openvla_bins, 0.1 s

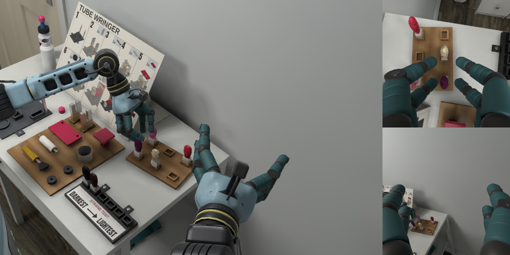R 77 43 670, 29 -59 75, 93 36 -8, 112, tips 19 -66 131, 19 66 131, -19 66 131, -19 -66 131. L -141 15 1193, 38 85 38, -57 53 -63, 25, tips 19 21 131, 19 -21 131, -19 -21 131, -19 21 131. Base. Camera 980, 8 -72 -69

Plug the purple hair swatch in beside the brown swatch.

128 128 128 128 128 128 255 128 128 128 128 128 128 128 128 128 128 128 128 128 128 128 128 128 128 57 128 128 128 128 128 128 128 128 128 128 128 128 128 128 128
